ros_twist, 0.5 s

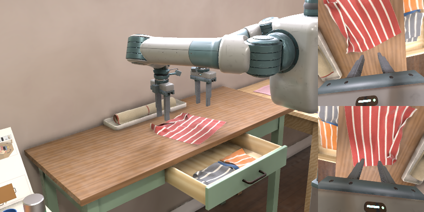R 671 -122 972, 1 0 -100, 100 10 0, 52. L 674 142 973, 0 0 -100, -99 11 0, 52. Base. Camera -589 1182 1622, 73 -59 -34, -64 -77 -4

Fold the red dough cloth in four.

right_twist: {linear: {x: -0.011, y: -0.003, z: 0.001}, angular: {x: 0.01, y: 0.00, z: -0.09}}
right_gripper: {position: 0.052}
left_twist: {linear: {x: -0.011, y: 0.003, z: 0.001}, angular: {x: 0.00, y: -0.01, z: 0.07}}
left_gripper: {position: 0.052}
cmd_vel: {linear: {x: 0.000, y: 0.000}, angular: {z: 0.000}}
